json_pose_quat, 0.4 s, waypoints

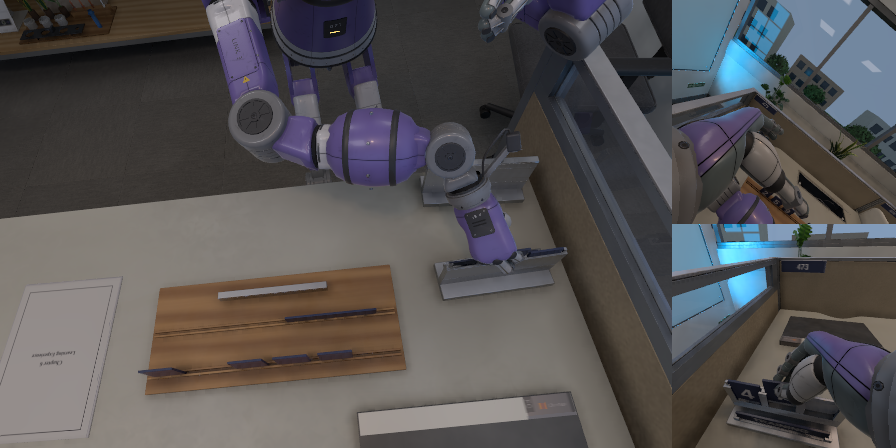R 628 178 122, 7 53 -84, 98 -17 -3, 0, tips 14 38 124, 24 52 125, 6 54 125, -10 43 56. L 473 45 505, 41 -85 -34, -89 -45 7, 96, tips 15 12 123, 21 -106 124, 4 -106 125, -13 -107 122. Base. Camera 831 -124 729, -47 4 -88, 20 98 -7
{"right": {"position": [0.628, 0.178, 0.122], "rotation": [0.191, -0.737, -0.615, -0.206], "gripper": 0.000, "thumb": [0.014, 0.038, 0.124], "index": [0.024, 0.052, 0.125], "middle": [0.006, 0.054, 0.125], "ring": [-0.010, 0.043, 0.056]}, "left": {"position": [0.473, 0.045, 0.505], "rotation": [0.323, 0.707, -0.412, 0.475], "gripper": 0.096, "thumb": [0.015, 0.012, 0.123], "index": [0.021, -0.106, 0.124], "middle": [0.004, -0.106, 0.125], "ring": [-0.013, -0.107, 0.122]}, "base": [0.000, 0.000, 0.000]}

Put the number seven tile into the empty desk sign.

{"right": {"position": [0.628, 0.177, 0.108], "rotation": [0.192, -0.736, -0.614, -0.212], "thumb": [0.016, 0.046, 0.122], "index": [0.023, 0.048, 0.124], "middle": [0.006, 0.051, 0.124]}}
